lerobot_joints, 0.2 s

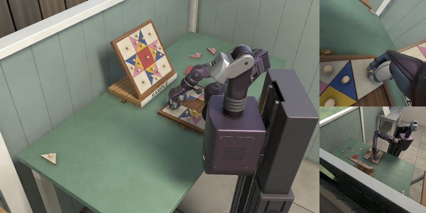R joints 84 133 -109 125 97 -34 -28, 206 -439 33, 0 0 -100, 99 16 0, 4, tips 13 30 105, 20 45 105, 6 49 105, -8 34 51, -18 34 46. Torso joints 590. Base. Camera 254 776 1011, 2 -78 -63, -100 -3 1
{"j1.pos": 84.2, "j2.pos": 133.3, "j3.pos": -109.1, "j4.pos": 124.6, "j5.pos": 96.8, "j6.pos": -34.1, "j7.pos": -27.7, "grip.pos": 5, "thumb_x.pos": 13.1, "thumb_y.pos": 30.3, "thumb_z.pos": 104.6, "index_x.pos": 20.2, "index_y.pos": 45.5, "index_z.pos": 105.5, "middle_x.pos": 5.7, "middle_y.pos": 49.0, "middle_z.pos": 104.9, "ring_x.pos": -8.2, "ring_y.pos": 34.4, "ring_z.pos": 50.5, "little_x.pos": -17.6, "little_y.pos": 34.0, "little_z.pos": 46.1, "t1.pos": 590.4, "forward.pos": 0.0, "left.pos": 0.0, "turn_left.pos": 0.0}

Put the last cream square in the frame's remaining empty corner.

{"j1.pos": 84.6, "j2.pos": 133.3, "j3.pos": -109.2, "j4.pos": 124.2, "j5.pos": 97.7, "j6.pos": -34.4, "j7.pos": -28.4, "grip.pos": 8, "thumb_x.pos": 13.1, "thumb_y.pos": 28.2, "thumb_z.pos": 104.7, "index_x.pos": 20.3, "index_y.pos": 47.5, "index_z.pos": 105.5, "middle_x.pos": 5.7, "middle_y.pos": 51.1, "middle_z.pos": 104.9, "ring_x.pos": -8.2, "ring_y.pos": 34.4, "ring_z.pos": 51.5, "little_x.pos": -17.2, "little_y.pos": 34.0, "little_z.pos": 46.2, "t1.pos": 590.3, "forward.pos": 0.0, "left.pos": 0.1, "turn_left.pos": 0.0}
